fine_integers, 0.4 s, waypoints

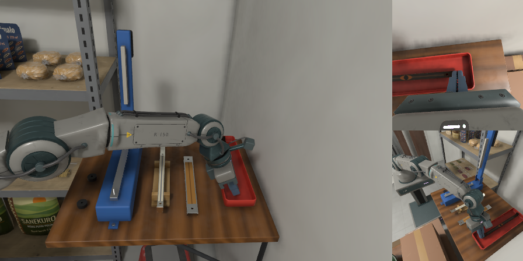R 839 244 33, 46 -1 -89, -4 -100 -1, 2. Base. Camera 636 -307 575, 12 84 -53, 99 -10 7
83874,24443,3275,-30522,608,-7399,176,0,0,0

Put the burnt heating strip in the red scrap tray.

83880,24443,2286,-30510,618,-7389,33,-14,1,0
